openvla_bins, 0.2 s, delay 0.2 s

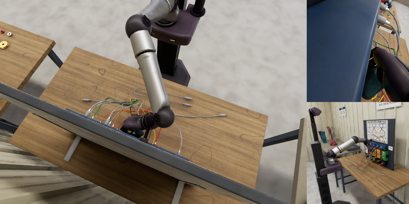R -100 150 803, -13 63 77, -91 -38 15, 2, tips 16 35 106, 19 57 108, 6 45 63, -10 42 56, -22 42 51. Base. Camera 998, 0 -37 -93

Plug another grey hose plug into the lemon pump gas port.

128 128 128 128 128 128 0 124 111 138 125 142 139 128 128 128 128 128 128 128 128 128 128 128 128
